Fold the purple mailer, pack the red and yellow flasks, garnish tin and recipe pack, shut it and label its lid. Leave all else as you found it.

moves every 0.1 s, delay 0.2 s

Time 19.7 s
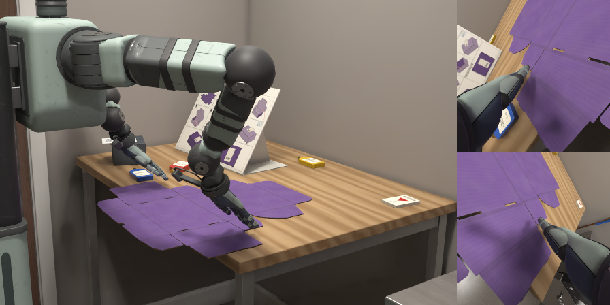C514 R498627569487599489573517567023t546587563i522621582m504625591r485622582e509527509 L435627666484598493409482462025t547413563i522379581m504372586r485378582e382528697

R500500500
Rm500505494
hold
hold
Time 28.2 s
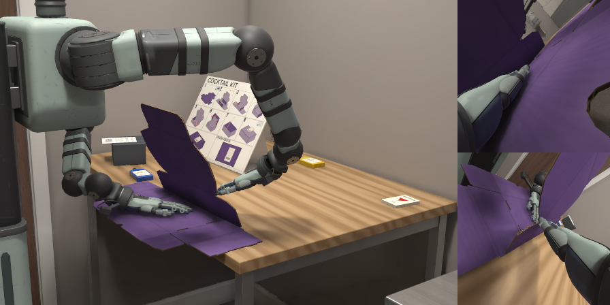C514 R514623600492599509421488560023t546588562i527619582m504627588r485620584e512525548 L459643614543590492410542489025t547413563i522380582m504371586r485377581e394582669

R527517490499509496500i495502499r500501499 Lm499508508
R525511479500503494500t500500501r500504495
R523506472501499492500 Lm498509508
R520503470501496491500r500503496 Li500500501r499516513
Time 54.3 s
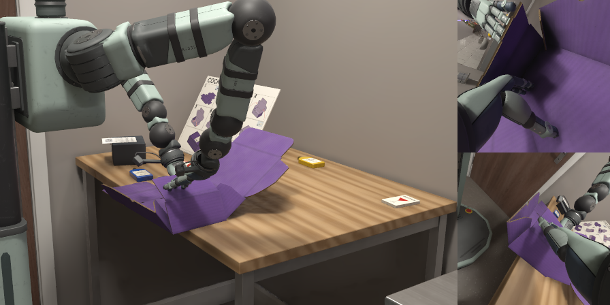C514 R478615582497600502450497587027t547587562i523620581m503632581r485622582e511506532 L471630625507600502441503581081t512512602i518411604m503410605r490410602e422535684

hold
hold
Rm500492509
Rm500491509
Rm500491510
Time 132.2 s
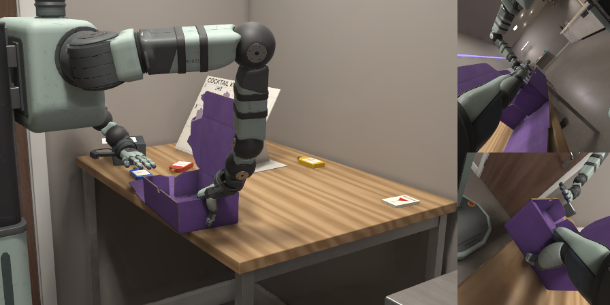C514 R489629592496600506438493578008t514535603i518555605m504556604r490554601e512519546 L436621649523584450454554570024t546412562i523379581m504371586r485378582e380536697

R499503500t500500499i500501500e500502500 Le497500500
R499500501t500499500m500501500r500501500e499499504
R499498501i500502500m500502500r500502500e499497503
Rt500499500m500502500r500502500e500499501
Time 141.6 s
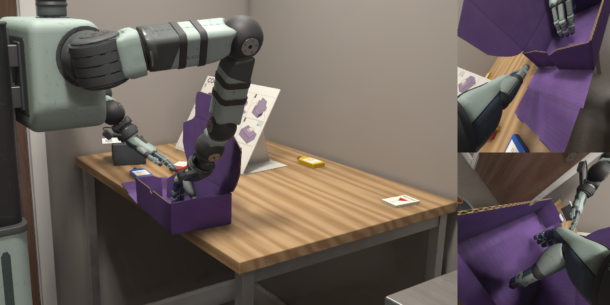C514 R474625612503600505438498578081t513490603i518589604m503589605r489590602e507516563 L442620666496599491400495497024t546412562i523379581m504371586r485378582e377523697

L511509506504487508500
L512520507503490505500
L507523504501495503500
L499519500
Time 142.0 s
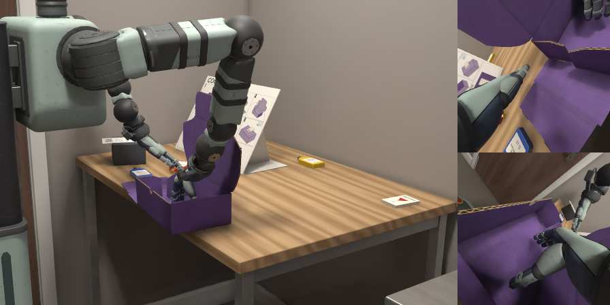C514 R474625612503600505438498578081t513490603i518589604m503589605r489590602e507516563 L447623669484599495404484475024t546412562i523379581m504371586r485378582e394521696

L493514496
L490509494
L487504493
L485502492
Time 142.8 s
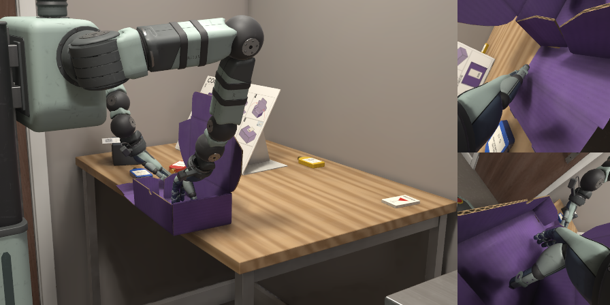C514 R474625612503600505438498578081t513490603i518589604m503589605r489590602e507516563 L441632666483598495405483473025t546412562i523379581m503369583r485378582e392527697

L489500494m501503504e491504501
L495500497
L500492499m501503504
L505481502m501503504
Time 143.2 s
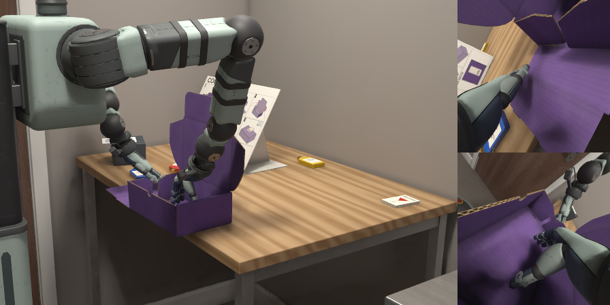C514 R474625612503600505438498578081t513490603i518589604m503589605r489590602e507516563 L436632664484599495405483473025t546412562i523379581m503370584r485378582e387528697

L505483502m500501501
L502492500m499499499
Lm499499498
hold
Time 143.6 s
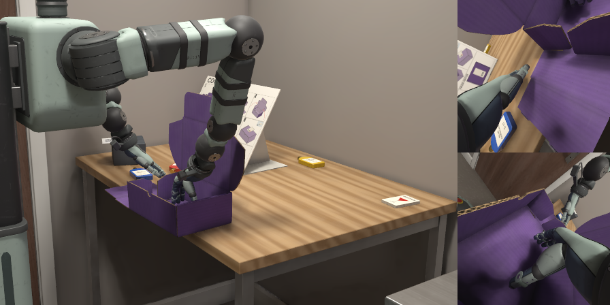C514 R474625612503600505438498578081t513490603i518589604m503589605r489590602e507516563 L437626665483598495405482473024t546412562i523379581m504372587r485378582e387524697

hold
hold
hold
hold
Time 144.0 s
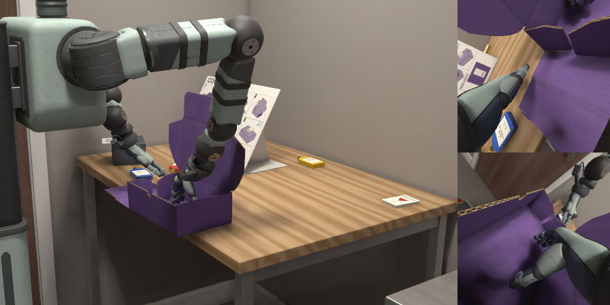C514 R474625612503600505438498578081t513490603i518589604m503589605r489590602e507516563 L437626665483598495405482473024t546412562i523379581m503371586r485378582e387523697

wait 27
R501500499500499500500 L499499499500500499500
R506503500500494500500 L498495499500504495500
R510506501500488500500 L495492498499509490500
R509508503500486500500 L491496496498511487500
R506508504500487500500 L487503493498511486500
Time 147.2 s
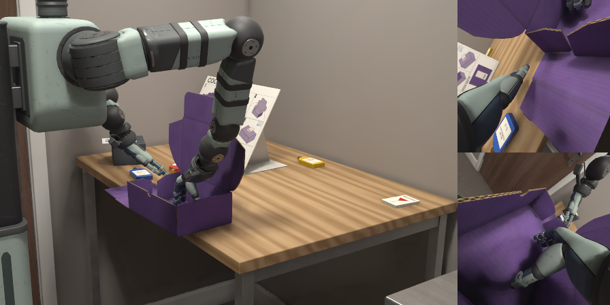C514 R477627612502600505431498572081t513490603i518589604m503589605r489590602e507517565 L437625664490599495403489480024t546412562i523379581m503371586r485378582e378525697

R503511502500492500500 L480509489498511487500
R502513499 L472513485498512487500
R501509498 L464515480498512486500
Rm500501501 L459515477498512486500
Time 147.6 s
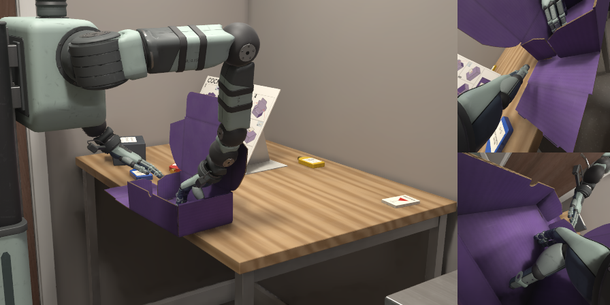C514 R478630614501600507422497563081t513489603i518589604m503589604r489590602e506520567 L429628660509599491400509497024t546412562i523379581m503371585r485378582e362532695

L456513477498512486500
Rm500501502 L456511478498512487500
L458511479498512487500
Rm500502502 L463513482497512487500
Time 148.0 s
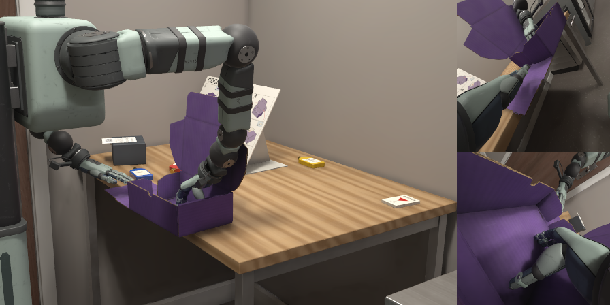C514 R478630614501600507422497563081t513489603i518589604m504589604r489590602e506521567 L410634650527595484405530514024t546412562i523379581m503371585r485378582e356539692

L472521486497512487500
Rt500502500 L481529491497510489500
L490539495498506493500e503547478
Rm499503501 L498544498e498541475
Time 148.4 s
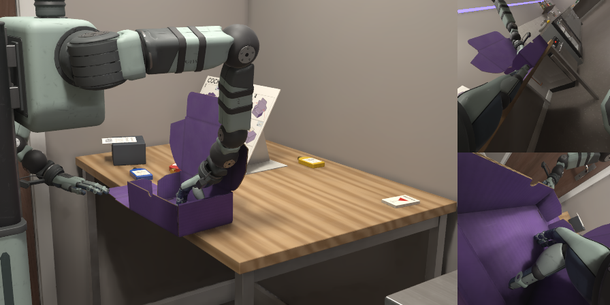C514 R478630614501600507422496563081t513489603i518589604m504589605r489590602e506521567 L397643644541587474417548528024t546412562i523379581m503371585r485378582e360556688

Rt499502501 L499529499
R500509497t499503501 L499510500
Rt499504501 L500501501
hold
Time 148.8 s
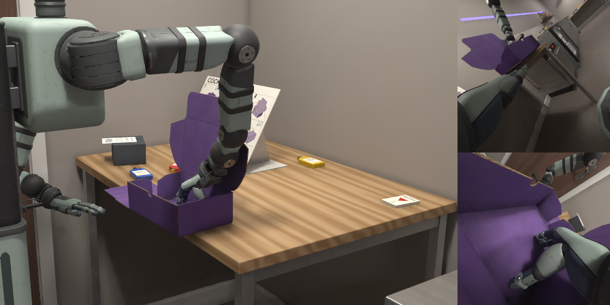C514 R478630614501600507422496563081t513489603i518589604m504589605r489590602e506521567 L397655643543586473418550529024t546412562i523379581m503371585r485378582e360568680

Rt499505501
hold
Rt500505501
Rt500505501
Rt500504500
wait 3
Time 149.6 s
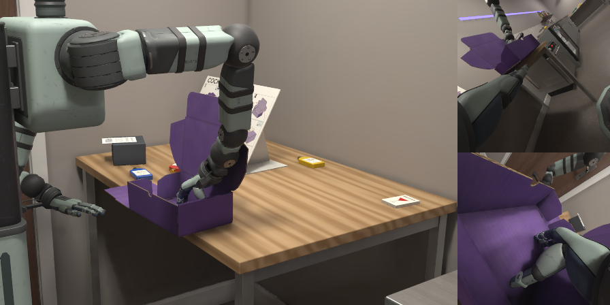C514 R479630614501600507422497563081t513491603i518589604m504591605r489590602e506520567 L397655644543586473418550529024t546412562i523379581m503371585r485378582e360568680

hold
Rt499504501m499500501
hold
hold
hold
hold
Rm499500501
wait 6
Rm499499501
L502500500
L514500501
L528499502500499500500
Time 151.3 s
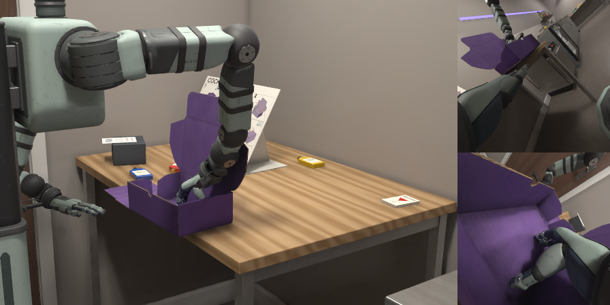C514 R478630614501600507422496563081t513490603i518589604m503590605r489590602e506521567 L397655644543586473418549529024t546412562i523379581m503371585r485378582e360568681

Rm499499501 L533494504
L529489505
L517479504497499502500
L504469502494499503500
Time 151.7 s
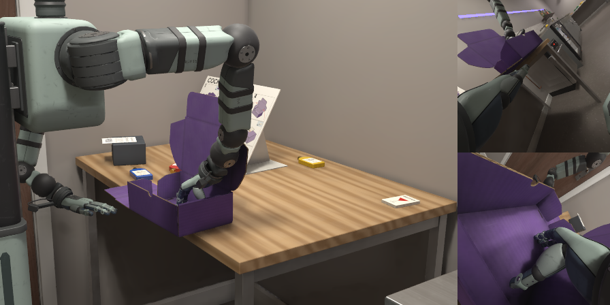C514 R478630614501600507422497563081t513490602i518589604m503590605r489590602e506521567 L408654645543586474418550528024t546412562i523379581m503371585r485378582e366565684

L499465506495503502500
L499466511497506501500e485457513
L502465511498508501500e482457509
L505465508498509502500e479459504
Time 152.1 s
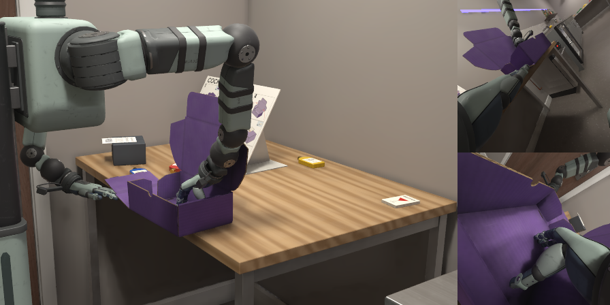C514 R478630614501600507422497563081t513490602i518589604m503590605r489590602e506521567 L410639648539586467417548528023t546412562i523381583m503372586r485378582e362549691

L510466504499509502500i499497497
L514466500500508501500e468472492
Rm499498502 L517468495500508501500i500497497
L519470492501508501500i500499499
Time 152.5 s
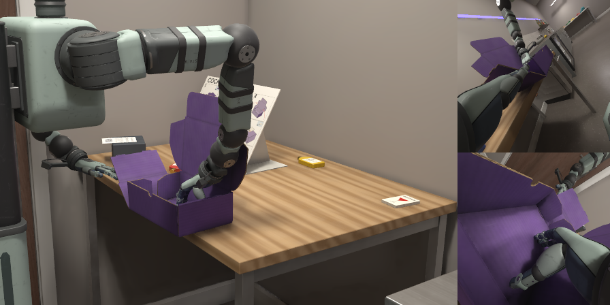C514 R478630614501600507422497563081t513490602i518589604m503590605r489590602e506521567 L413625650533587462420546537024t546412562i522380583m503372586r485378582e350533690

L519476491503507502500m501500500
L518484491505504503500i500501500
L517489491507503503500
Rm500498501 L516490491507503503500
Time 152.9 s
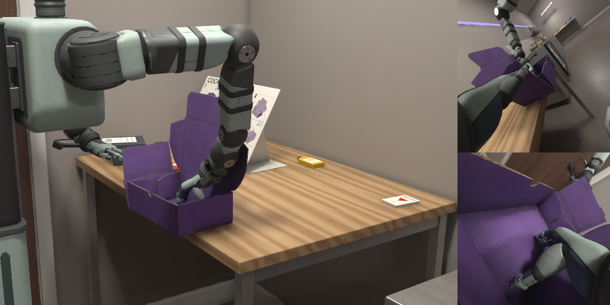C514 R478630614501600507422496563081t513490602i518589604m503590605r489590602e506521567 L420614646527589462423543547024t546412562i522379581m503373587r485378582e343532687

Rt500504501 L511493494i501501500
L505497497i501501500m500499499
L501499499501500500500i500501500
Li500497496
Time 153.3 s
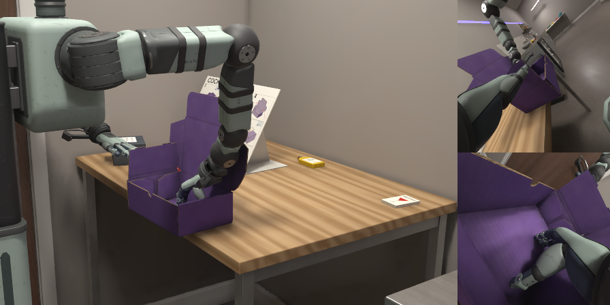C514 R478630614501600507422497563081t513490602i518589604m503590605r489590602e506521567 L426611643523592468423537552022t546412562i522382585m504373587r485378582e347530689

L500500499500500500500m500499499
hold
Lm500498499
Rm499498502 Lm500498498
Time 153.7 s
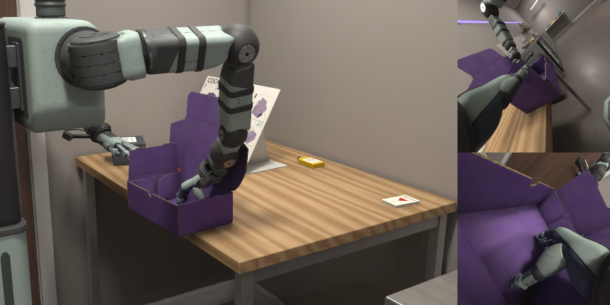C514 R478630614501600507422497563081t513489603i518589604m504590605r489590602e506521567 L426611643523592469423537552022t546412562i522383585m504372586r485378582e347530689

hold
Lm500498498
hold
L501499499
L509497496504504503500
L518494492510508507500e538487516
Rm499499502 L523495489513510508500e552484518
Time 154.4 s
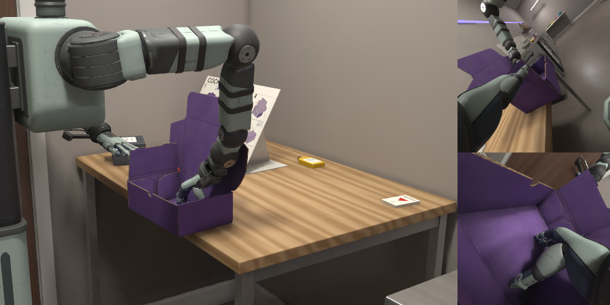C514 R478630614501600507422496563081t513490603i518589604m503590605r489590602e506521567 L427610643521593470424534555024t546412562i522382585m504369584r485378582e350529691

L522500486514510508500e559483516
L519510486514509508500m500501500e565488511
L515518487514506509500
Rm499499501 L509514491509503507500m501499499
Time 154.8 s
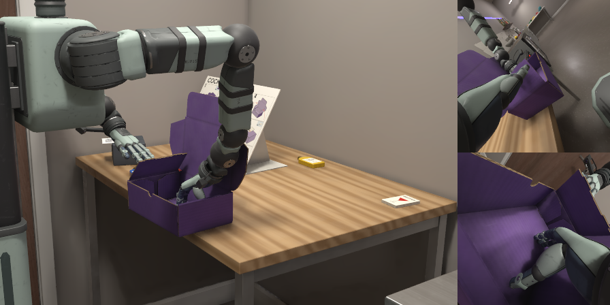C514 R478630614501600507422496563081t513490603i518589604m503589606r489590602e506521567 L434610639507599486429515569024t546412562i522382585m503370585r485378582e375522697

Lm501501501
Li501497496
L499501501501500500500i501497496
Li501497495
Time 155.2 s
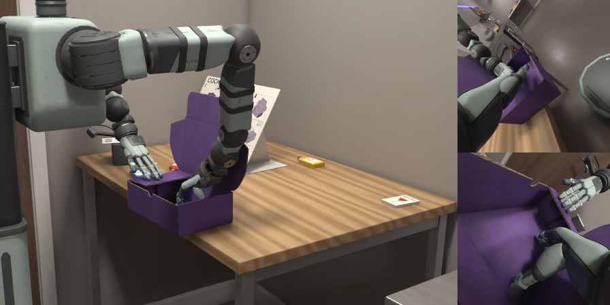C514 R478630614501600507422496563081t513490603i518589604m503590606r489590602e506520567 L437615636499600497432502573024t546412562i522382585m504370584r485378582e386522697

L500501500
Rm500499501 Li501497495
Li500498496
Li500500499m500502503
hold
Li500501501m500503503
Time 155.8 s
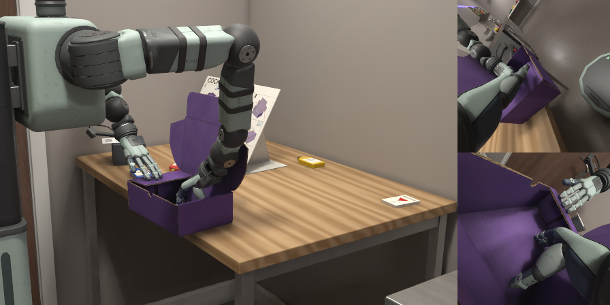C514 R478630614501600507422496563081t513490603i518589604m503590605r489590602e506520567 L437615637500600497432502573025t546412562i522380583m504370583r485378582e386522697

Li500498498m500504504
hold
Li500497496
Li500498497
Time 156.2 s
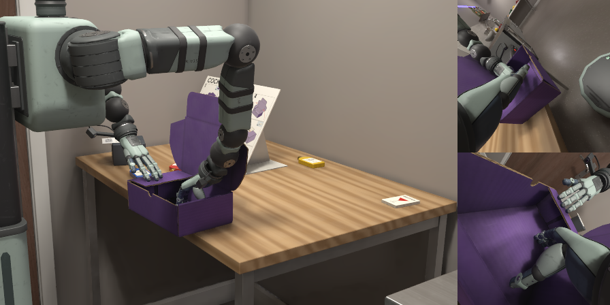C514 R478630614501600507422496563081t513490603i518589604m503590605r489590602e506520567 L437615637500600497432502573024t546412562i522381584m504371585r485378582e386522697

Lm500502503
hold
Rm499498500 Lm500503504
hold
Rm499498501 L499499501499500500500
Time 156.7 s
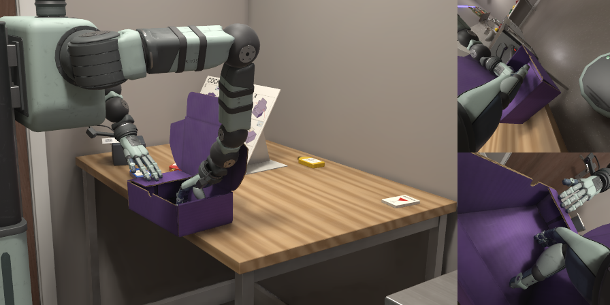C514 R478630614501600507422497563081t513490603i518589604m503590605r489590602e506520567 L437615637500600497432502573024t546412562i522381583m504371586r485378582e386522697

L493490506494498496500
L487481511489495492500m500502502
L482479512487492492500
L480480513487491493500
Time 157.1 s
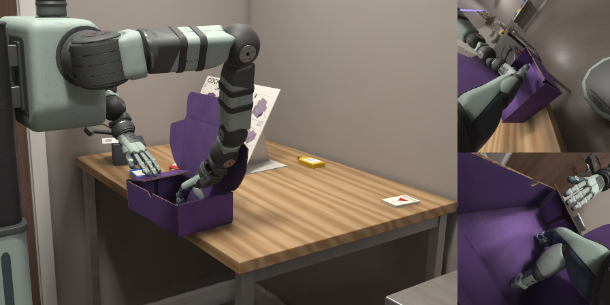C514 R478630614501600506422497563081t513490603i518589604m503590605r489590602e506520568 L435611639506599488430513570023t546412562i522381583m504373588r485378582e373522697

L479481515488491493500
L477481516490492494500m500499499e424536457
L480484517491495495500m500498498e448527462
Rm500498502 L497492519491503496500m500498497
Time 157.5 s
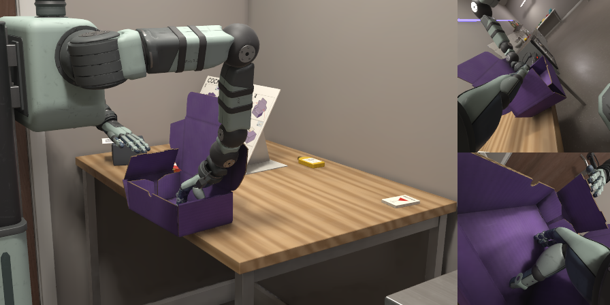C514 R478630614501600507422497563081t513490603i518589604m503590605r489590602e506521567 L426602645520594472424533556023t546412562i522381583m504374588r485378582e339533684

L517500521492511496500
L529508526494514496500m500499499
L527511529496513495500
L504505530501512495500
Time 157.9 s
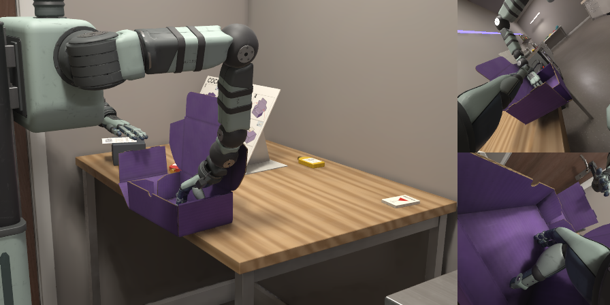C514 R478630614501600507422497563081t513490603i518589604m503590605r489590602e506521567 L430601654521588458433544560024t546412562i522381583m504371586r485378582e350528690

L481495529507509495500
L478488523512504497500
L487487515513501499500
Rm499498502 L495492507509500500500
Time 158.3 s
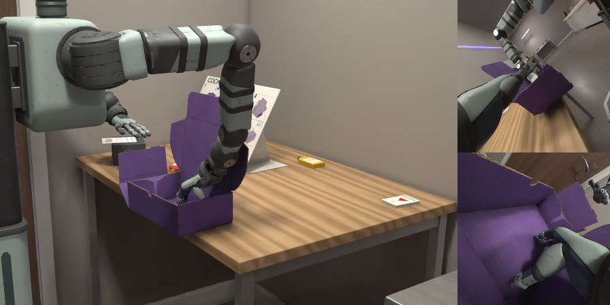C514 R478630614501600507422497563081t513490603i518589604m504590605r489590602e506520567 L427600667522590463445543571024t546412562i522381583m504371586r485378582e351525691

hold
hold
hold
hold
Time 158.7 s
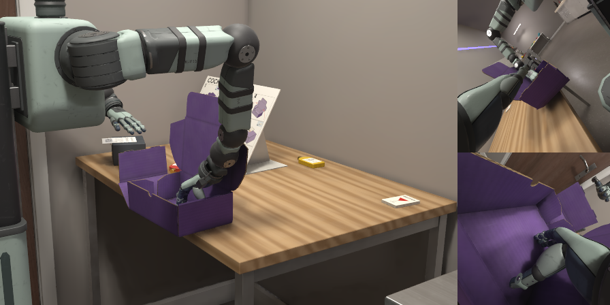C514 R478630614501600507422496563081t513490603i518589604m503590605r489590602e506521567 L426598669523593470445537575024t546412562i522381583m504371586r485378582e347527689

hold
Lt501501501i500499498
Lt513512507i499504504m500504503r500501501
Lt519535522i497515513m500513511r501507507
Lt506559535i497520515m500526516r502513512
Lt472574535i497519512m500528513r504525517
Lt454565521i498514507m500524508r503518511
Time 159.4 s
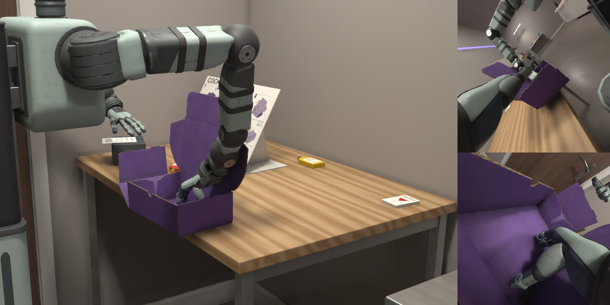C514 R478630614501600507422496563081t513490603i518589604m503590605r489590602e506521567 L426598669522593470445537575034t563433576i520392594m504380594r486383586e347527689

Rm499499501 Lt459542506m500514503r502515507
Lt478521498r501509503
Lt493509498
Lt495503499
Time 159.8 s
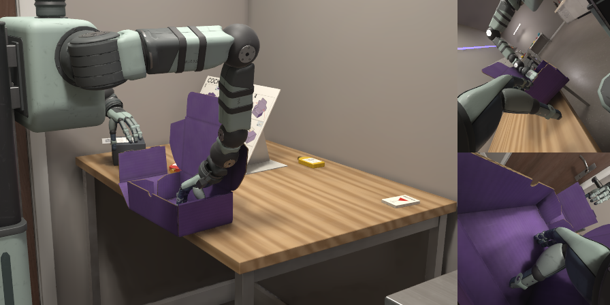C514 R478630614501600507422496563081t513490603i518589604m503590605r489590602e506521567 L426598669522593470445537575081t518507604i517410604m504409605r489407601e347527689

hold
hold
Rm500499501
hold
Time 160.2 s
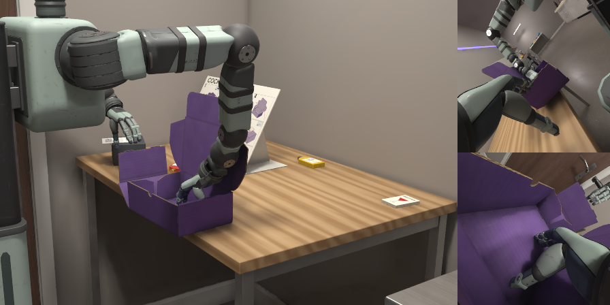C514 R478630614501600507422496563081t513490603i518589604m503590605r489590602e506521567 L426598669522593470445537575081t513510603i517410604m504410605r490410602e347527689

hold
hold
hold
hold
Rm499499501
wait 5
Rm499499502
L500501499t500499500i500504501m500502500r500502500
L501516497t500496501i500507501m500505500r500505500
L502536494t500493501i500507501m500506500r500506500
L508532486501500501500t500492501i500506501m500506501r500506500
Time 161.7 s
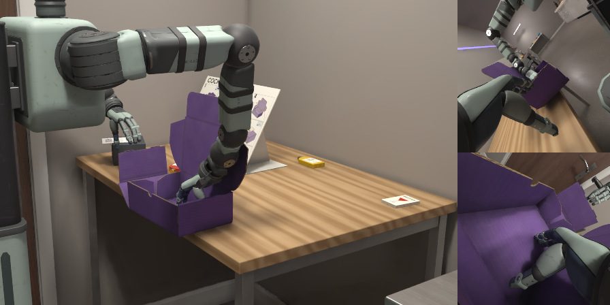C514 R478630614501600507422496563081t513490603i518589604m503590605r489590602e506521567 L426601669522593470445537574081t513509604i517415605m504412605r490412602e349526690

L516512478503500502500t500494500i500504500m500506500r500506500
L519495474504500502500t500494501i500503500m500503500
Rm499499501 L519487474505499503500t499500500i500499500m499500500r500501500e509496502
L519485476506499504500t500501500i500499500m500501500r500501500
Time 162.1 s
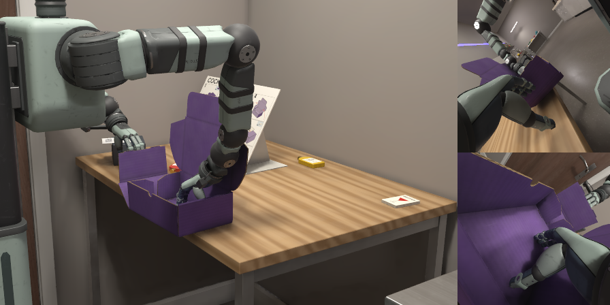C514 R478630614501600507422496563081t513490603i518589604m503590605r489590602e506521567 L432608660520594473444533576067t513500605i517421605m504419605r490420602e361522695

L518486476505500504500t500501499i500501499m500502500
L520487475504500503500i500501500
L520489474504500503500m500501500
L520493473
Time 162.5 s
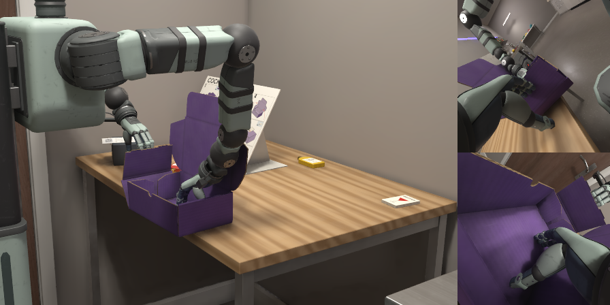C514 R478630614501600507422496563081t513490603i518589604m503590605r489590602e506521567 L439602650514597481442524578066t513500604i517422605m504421605r490420602e368518696

L519500473
L513502481
L506501492
hold
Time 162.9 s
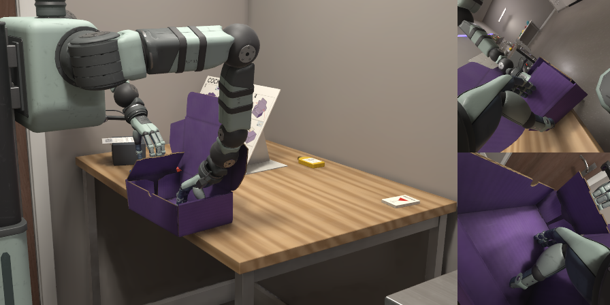C514 R478630614501600507422496563081t513490603i518589604m503590605r489590602e506520567 L447601640512598484441520578066t513500604i517422606m504421605r490420602e381516697

Li501499499
hold
hold
hold
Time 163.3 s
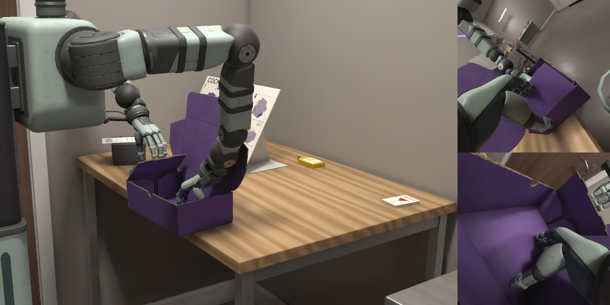C514 R478630614501600507422496563081t513490603i518589604m503590605r489590602e506520567 L447601640513598483441521578066t513500604i518422605m504421605r490420602e382516697

L501500501i500499500
Rm500498501
hold
hold
hold
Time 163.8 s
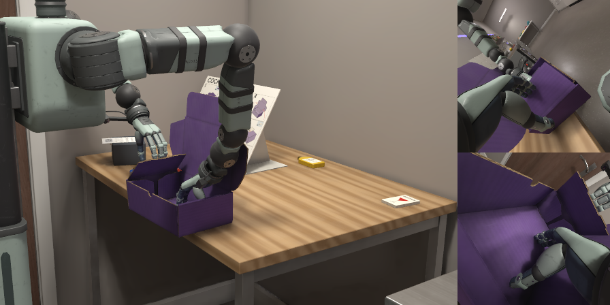C514 R478630614501600507422497563081t513490603i518589604m504590605r489590602e506520567 L447601640513598483442521578066t513500604i518421605m504421605r490420602e382516697

hold
Li499500500
hold
Li499500501
Rt500510503i500495501m500496501r500497500 L501502498
Rt500508502i500492501m500494500r500495500 L506506492501500501500
Ri500493501 L510510486502500502500
Rm500493501r500496500 L511513485503500503500
Rm500492501r500496500 L509515487504500503500
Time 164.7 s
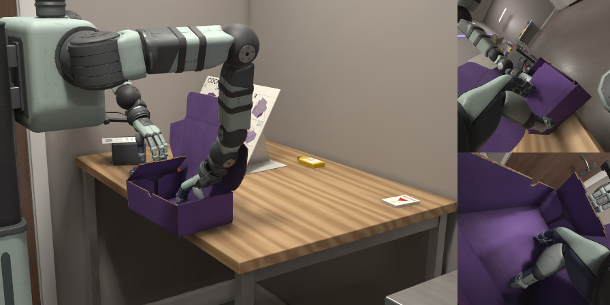C514 R478630614501600507422497563081t513489603i517584605m503589604r489586602e506521567 L449603638512598484441520579066t513500604i517422606m504421605r490420602e388517697

Rr500496500 L507518490505500503500
L504520494505500504500e522510496
Rt500508502m500497501 L501521498505500504500
Rt500525503i500487502m500492502 L499519501505500503500
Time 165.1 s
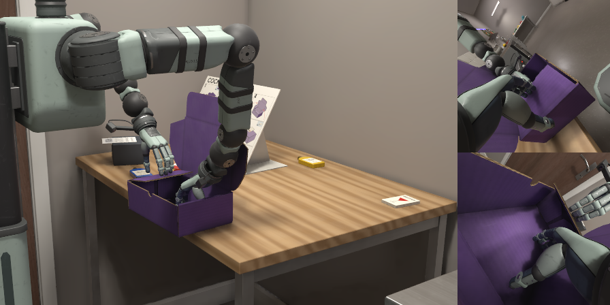C514 R478630614501600506422497563081t513490603i518584605m503588604r489582602e506520568 L452610633507599491441512580066t513500604i517422606m504422605r490420602e399520695

Rt501542500i500477501m500486501
Rt502551497i499472501m500483501 L499503500501500501500i501500499
hold
Rt503534495i500485499m500494500
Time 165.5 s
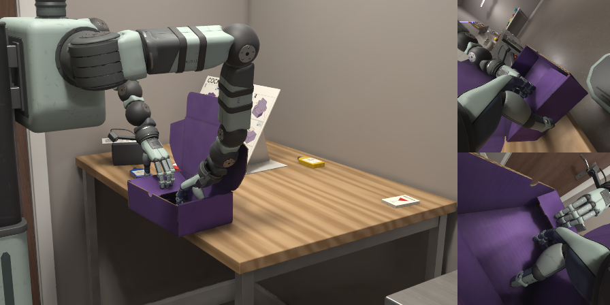C514 R478630614502600506422497563068t512498605i517578606m503580605r489581602e505520568 L452616634504600496440506580066t513500604i517422606m503422605r490420602e403522694

Rt503513497i501496499m500499500 L502501499t500495501i500502500m500503501r500503500
Rt500472502i501511500m500506501r500496500 L506501494t500493500i500506500m500505500r500506500
Rt499482502i501499500m500492500r500483500 L509502491t500494500i500507500m500505500
Rt499481502i501502500m500494500r500487500 L505504494t500495500i500506500m500505500r500506500
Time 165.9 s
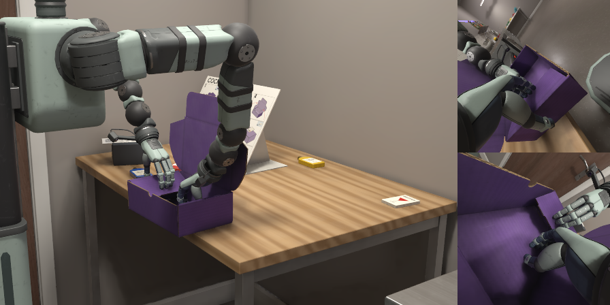C514 R478630615500600507422496563025t514531603i517564605m503571605r489581602e506520567 L452616633503600496440505580063t513498604i518423605m504422605r490422602e404522693

Rt499475501i501507500m500498500r500496500 L502503498t500498500i500506500m500505500r500505500
Rt499470500i501512500m500507500r500506500 Li500506500m500505500r500505500
Rt499463499i502518500m500512500r500510500 Li500506500r500505500
R501500499500500500500t500459496i502522499m500515499r500510499 L501500499m500505500r500505500
